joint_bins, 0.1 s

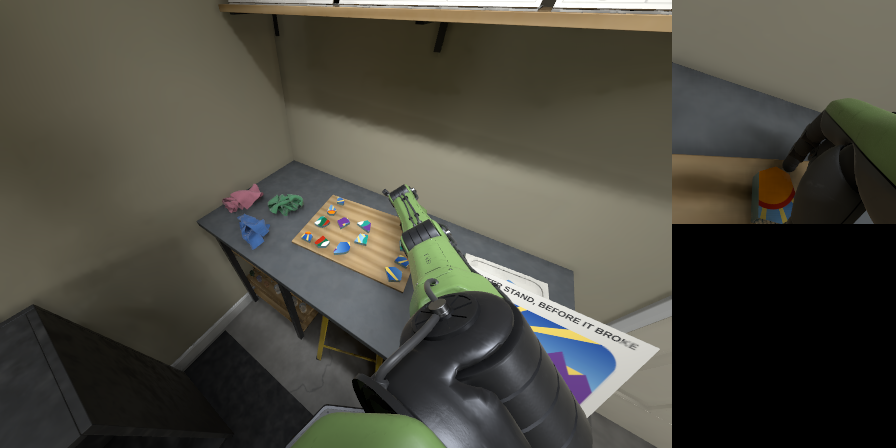R joints 35 46 30 -64 74, 427 -724 30, -1 0 -100, -20 -98 0, 36, tips 15 11 124, 15 82 125, 6 44 75, -10 40 66. Torso joints 765. Base. Head -40 45. Camera 125 -72 704, 54 -44 -72, -64 -77 0

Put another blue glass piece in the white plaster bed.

128 128 128 128 128 87 128 132 128 128 125 128 128 128 128 128 128 128 128 128 128 128 128 128
